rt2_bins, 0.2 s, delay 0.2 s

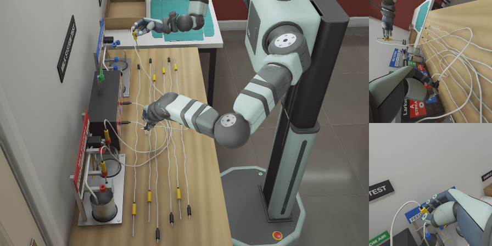R 532 -249 265, 76 61 -24, 64 -75 15, 8, tips 13 28 104, 20 49 105, 5 48 106, -8 36 47. L 488 124 104, 33 3 -94, -13 99 -1, 0, tips 12 -35 104, 13 -53 107, 5 -36 54, -9 -32 49. Base. Camera 437 1113 1039, -6 -73 -68, -100 7 1

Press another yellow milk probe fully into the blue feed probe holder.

0 150 135 123 143 119 121 255 128 128 128 128 128 128 128 128 128 128 128 128 140 119 111 128 129 121 255 128 128 128 128 128 128 128 128 128 128 128 128 128 128 128
